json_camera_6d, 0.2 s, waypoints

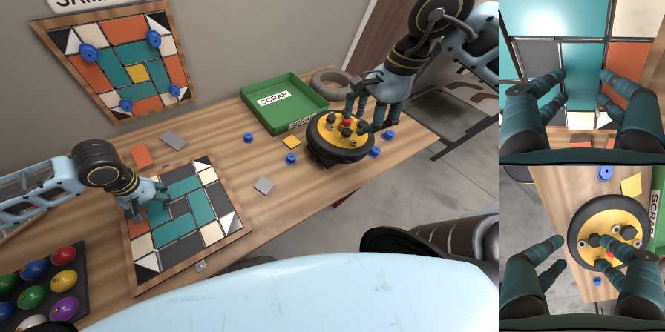R 278 -111 443, -1 53 84, -25 -82 52, 42, tips 19 -29 131, 19 29 131, -19 29 131, -19 -29 131. L -273 114 510, 0 54 84, -88 41 -26, 40, tips 18 29 131, 19 -28 131, -19 -27 131, -19 28 131. Base. Head -14 57. Camera 533, 0 -54 -84
{"right": {"position": [0.278, -0.111, 0.443], "rotation": [-0.967, 0.211, -0.140, -0.253, -0.818, 0.516], "gripper": 0.042, "thumb": [0.019, -0.029, 0.131], "index": [0.019, 0.029, 0.131], "middle": [-0.019, 0.029, 0.131], "ring": [-0.019, -0.029, 0.131]}, "left": {"position": [-0.273, 0.114, 0.510], "rotation": [0.484, 0.736, -0.474, -0.875, 0.408, -0.259], "gripper": 0.040, "thumb": [0.018, 0.029, 0.131], "index": [0.019, -0.028, 0.131], "middle": [-0.019, -0.027, 0.131], "ring": [-0.019, 0.028, 0.131]}, "base": [0.000, 0.000, 0.000], "head": [-0.248, 1.000]}

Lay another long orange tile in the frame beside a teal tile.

{"right": {"position": [0.278, -0.111, 0.443], "rotation": [-0.967, 0.212, -0.139, -0.253, -0.818, 0.517], "gripper": 0.042, "thumb": [0.019, -0.030, 0.131], "index": [0.019, 0.029, 0.131], "middle": [-0.019, 0.029, 0.131], "ring": [-0.019, -0.030, 0.131]}, "left": {"position": [-0.284, 0.090, 0.488], "rotation": [0.484, 0.736, -0.474, -0.875, 0.408, -0.260], "gripper": 0.044, "thumb": [0.018, 0.030, 0.131], "index": [0.019, -0.029, 0.131], "middle": [-0.019, -0.029, 0.131], "ring": [-0.019, 0.029, 0.131]}, "base": [0.000, 0.000, 0.000], "head": [-0.246, 0.999]}
